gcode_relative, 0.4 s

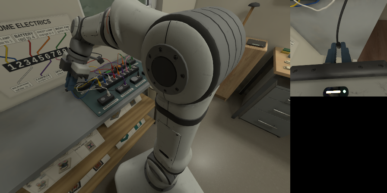R 433 259 963, -5 58 -81, -90 -37 -22, 11. Base. Camera -3 116 1245, 63 -29 -71, -42 -91 0

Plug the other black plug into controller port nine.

G91 G1 X34.1 Y-71.5 Z28.9 A-8.6 B-11.6 C14.5 S0.3
